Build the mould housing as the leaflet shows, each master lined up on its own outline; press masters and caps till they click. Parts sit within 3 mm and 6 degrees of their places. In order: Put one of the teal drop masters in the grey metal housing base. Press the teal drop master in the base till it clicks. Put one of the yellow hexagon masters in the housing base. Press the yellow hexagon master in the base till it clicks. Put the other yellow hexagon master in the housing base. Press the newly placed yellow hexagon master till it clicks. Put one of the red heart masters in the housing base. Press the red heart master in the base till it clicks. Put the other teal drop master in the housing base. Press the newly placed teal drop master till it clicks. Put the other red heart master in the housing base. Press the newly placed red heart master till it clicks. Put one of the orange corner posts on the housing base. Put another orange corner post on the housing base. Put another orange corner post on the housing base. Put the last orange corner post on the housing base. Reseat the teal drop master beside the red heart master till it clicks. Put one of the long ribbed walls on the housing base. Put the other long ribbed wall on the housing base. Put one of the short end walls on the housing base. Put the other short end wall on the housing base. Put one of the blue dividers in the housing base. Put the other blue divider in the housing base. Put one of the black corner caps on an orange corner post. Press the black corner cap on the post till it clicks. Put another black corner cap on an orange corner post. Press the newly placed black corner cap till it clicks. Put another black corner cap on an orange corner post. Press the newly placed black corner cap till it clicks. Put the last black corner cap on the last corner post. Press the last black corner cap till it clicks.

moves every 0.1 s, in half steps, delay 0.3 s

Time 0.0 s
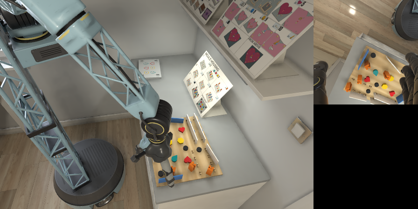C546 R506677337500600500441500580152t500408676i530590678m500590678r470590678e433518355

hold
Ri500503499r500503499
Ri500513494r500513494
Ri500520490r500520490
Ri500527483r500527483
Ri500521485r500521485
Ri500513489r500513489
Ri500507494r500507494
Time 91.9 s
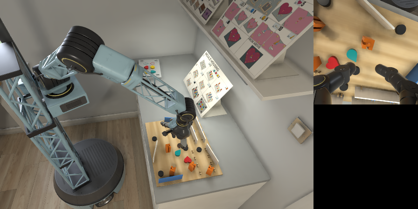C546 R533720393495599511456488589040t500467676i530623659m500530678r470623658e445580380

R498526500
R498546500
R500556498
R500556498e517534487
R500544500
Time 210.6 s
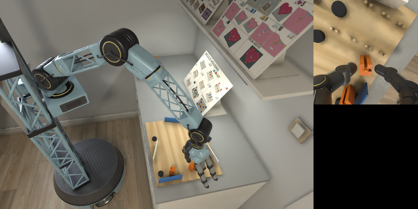C546 R553731363503600496560495420036t500469675i530621660m500529678r470622660e469591409

hold
Rt500504500m500496500
Rt500504500m500496500
Rt500504500m500496500
Rt500504500m500496500
Rt500504500m500500501
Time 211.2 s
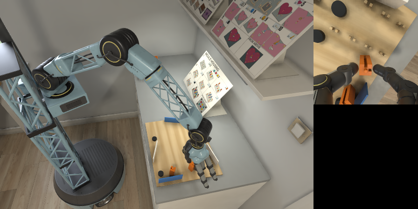C546 R553731363503600496560495420029t500473675i530621661m500525678r470621660e469591409

Rt500503499i500503497m500494498r500503497
Rt500507497i500499500m500486494r500499501
R500498500t500511496i500496503m500479492r500495504
R500486502t500511496i500494505m500481493r500493506
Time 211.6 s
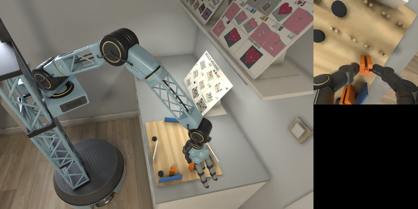C546 R553730363503600496560495420023t500476676i530620661m500523678r470621660e469591409

R499472504t500512496i500495503r500492506
R492460519500496500500i500497502r500493505
R484456542500494500500i500497502
R471456573500490500500i500493504r500499501
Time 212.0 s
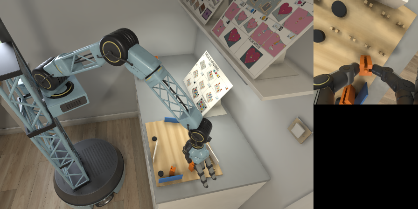C546 R553730363503600496560495420020t500477675i530613667m500520677r470616664e468591409

R461460598500486500500i500495503
R453466615500484502500i500496503
R452474620500482502500i500495502
R451482624500482502500i500498501
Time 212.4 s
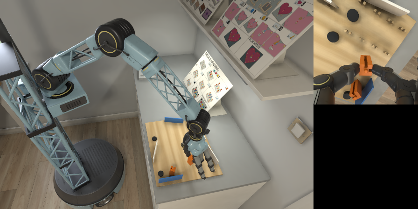C546 R550722371504600496563495422020t500477675i530608670m500520677r470607671e464582414

R449488626502482502500
R448492628502482502500i500497501
R451496626500482500500i500497501
R451498626500482500500e470466551
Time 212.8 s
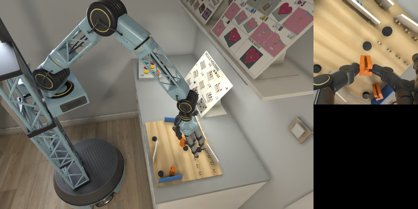C546 R541717391504600496571494430020t500477675i530602674m500520677r470608670e457568426

R451500626502482502500i500496502
R449500624502482502500
R451500626502482502500
R450500628500482502500
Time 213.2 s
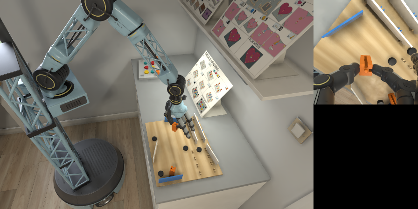C546 R530715420505600496580494441020t500477675i530599674m500520677r470608670e450560438

R451500626500482500500
R449500626502482500500
R449498626502482500500
R449500626500482502500
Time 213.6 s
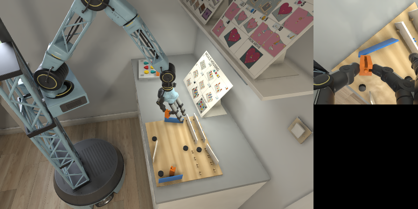C546 R519715446505600497587495451020t500477675i530596676m500520677r470608670e444555450

R451500626500482502500
R451500626502480502500
R451498626502480500500
R451500626502482500500
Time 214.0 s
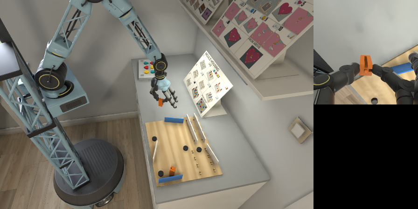C546 R510715468505600498592494461020t500477675i530596676m500520677r470608670e439552462

R448500628500482500500e477500554
R449500626500482500500
R449500624502482500500
R449504626502482500500
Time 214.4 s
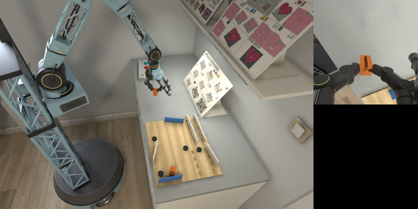C546 R498715496505600499597495476020t500477675i530596676m500520677r470608670e433550474

R451504626502482500500
R451508626500482500500
R451510626500482500500
R449516624500482500500
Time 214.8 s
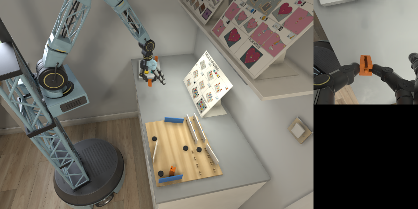C546 R488715522505600499599495488020t500477675i530596676m500520677r470608670e429551486

R453520618502482500500
R459524599502484500500
R470526577502488500500
R481528547
